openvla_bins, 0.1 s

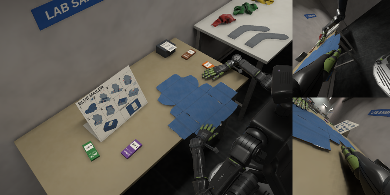R 509 -129 1889, -33 71 63, -90 -3 -43, 30, tips 56 104 75, 27 143 96, 5 153 102, -17 145 97, -40 123 85. L 374 271 1550, 17 50 85, -49 79 -37, 30, tips 56 -104 75, 27 -143 97, 4 -154 101, -18 -145 97, -40 -122 85. Base. Camera 2186, -7 -65 -76

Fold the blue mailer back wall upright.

117 134 124 127 125 127 78 128 128 128 128 128 128 128 128 128 128 128 128 128 128 128 128 129 129 128 128 128 77 128 128 128 128 128 128 128 128 128 128 128 128 128 128 128 128 128 128
